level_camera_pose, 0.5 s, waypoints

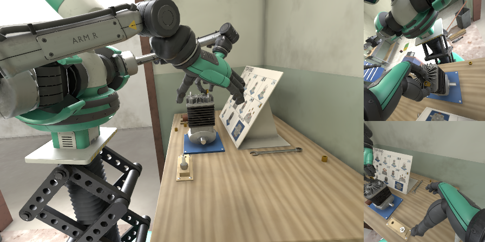R 50 97 474, -7 82 57, 99 0 14, 96, tips 15 -17 120, 21 111 121, 4 111 122, -13 112 119, -28 109 99. L 85 135 806, 0 100 -1, 88 1 48, 20, tips 15 -29 124, 24 -64 125, 6 -64 125, -10 -41 66, -21 -39 59. Base. Camera 347, -3 30 95, 100 9 0
R513524368493582557599500514096t500500500i500500500m500500500r500500500l500500500 L521534451500600499588501548020t500500500i500500500m500500500r500500500l500500500 B500500500

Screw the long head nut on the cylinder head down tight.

Ri500501499m500499501l500500501 L521534451500600500514500599020t500501500l499500499
